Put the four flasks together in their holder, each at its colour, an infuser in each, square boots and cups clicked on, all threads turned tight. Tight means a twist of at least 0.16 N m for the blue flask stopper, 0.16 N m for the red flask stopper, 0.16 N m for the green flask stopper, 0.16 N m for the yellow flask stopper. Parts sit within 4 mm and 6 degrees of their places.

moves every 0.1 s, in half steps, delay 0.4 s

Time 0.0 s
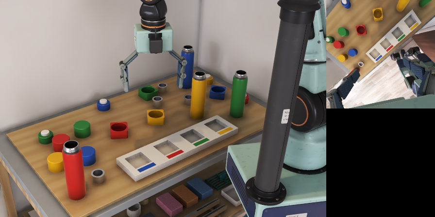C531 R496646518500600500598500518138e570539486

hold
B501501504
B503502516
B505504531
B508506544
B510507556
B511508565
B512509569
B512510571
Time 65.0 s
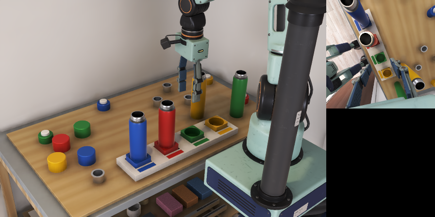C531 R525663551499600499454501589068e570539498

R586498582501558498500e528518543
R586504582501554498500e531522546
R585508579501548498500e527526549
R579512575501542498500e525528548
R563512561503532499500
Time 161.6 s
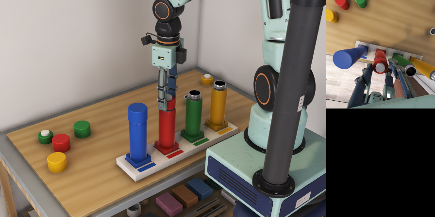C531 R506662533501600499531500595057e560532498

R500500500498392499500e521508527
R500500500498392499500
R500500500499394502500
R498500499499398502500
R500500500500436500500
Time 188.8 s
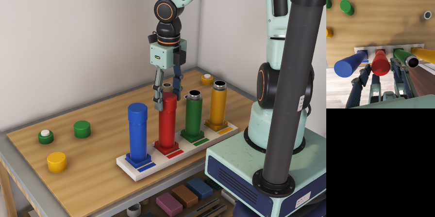C531 R506662533500600499564500577071e566533504

hold
hold
hold
hold
hold
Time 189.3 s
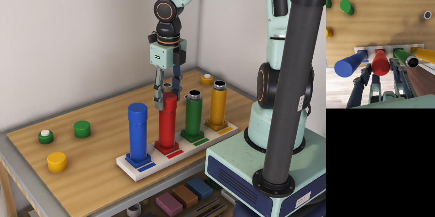C531 R506662533500600499564501577058e566533504

hold
R499502502
R499504502
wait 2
R499494502502498501500
R499484502501494503500
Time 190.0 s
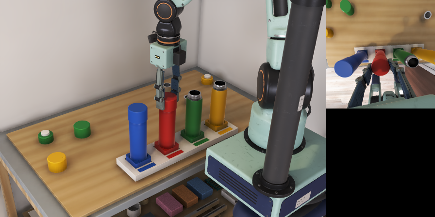C531 R506662533500600499564501577054e566533505

R500484500
R500492500500498500500
hold
hold
R500500500
R500510500
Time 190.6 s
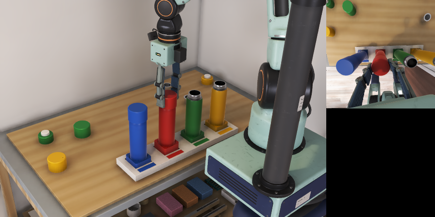C531 R506660533499600499562501578054e567532503

R498518499
R498514499
hold
hold
hold
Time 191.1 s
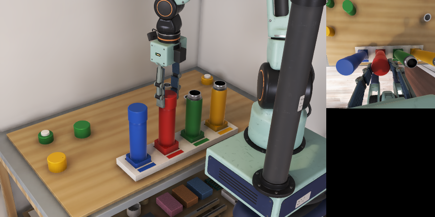C531 R506661533500600499562501578054e566533504

R500504500500500500514
hold
hold
hold
R500490500
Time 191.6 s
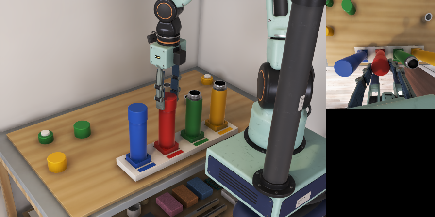C531 R506662533500600499562501578055e566533505

R500474500
R492476509
R477496523500502500500
R460524544500508500500
R448542564502512501500
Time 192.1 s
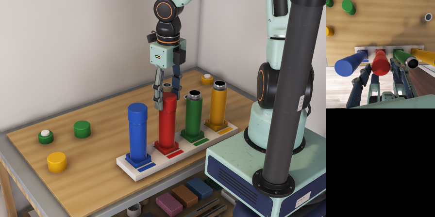C531 R506661533500600499562501578069e566533504

R455548583503514502500e466552584
R475544599505516503500e479550574
R499536611505520503500
R517530615505520503500
R526528616505520503500
